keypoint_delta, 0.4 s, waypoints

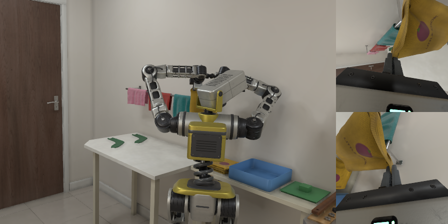R 300 143 1884, -8 50 86, -4 -86 50, 4. L 171 142 1870, -8 50 86, 4 86 -50, 3. Base. Camera 649, 1 16 99, 100 -4 0

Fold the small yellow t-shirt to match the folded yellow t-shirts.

R498500500500497502501504498 L499500499499496502499504498 B477497619
